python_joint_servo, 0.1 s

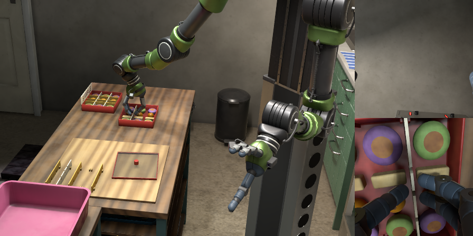R joints 79 31 39 -20 -96 -35, 151 -716 41, 9 -8 -99, 74 -66 12, 11, tips 0 -14 145, 12 13 146, -12 13 146. L joints 20 -15 135 0 -69 0, 531 383 423, 94 34 0, 0 0 -100, 126, tips 0 75 145, 12 -74 147, -12 -74 147. Torso joints 768. Base. Camera 1175 1027 1023, -53 -72 -45, -81 58 3
right.servo_j([1.376, 0.534, 0.680, -0.343, -1.680, -0.608])
right.gripper.move(0.011)
right.move_thumb(0.000, -0.014, 0.145)
right.move_index(0.012, 0.013, 0.146)
right.move_middle(-0.012, 0.013, 0.146)
left.servo_j([0.348, -0.267, 2.348, 0.001, -1.203, 0.003])
left.gripper.move(0.126)
left.move_thumb(0.000, 0.075, 0.145)
left.move_index(0.012, -0.074, 0.147)
left.move_middle(-0.012, -0.074, 0.147)
torso.move(0.768)
base.move(0.000, 0.000, 0.000)

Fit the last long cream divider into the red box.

right.servo_j([1.375, 0.521, 0.721, -0.346, -1.705, -0.619])
right.move_thumb(0.000, -0.015, 0.145)
right.move_index(0.012, 0.014, 0.146)
right.move_middle(-0.012, 0.014, 0.146)
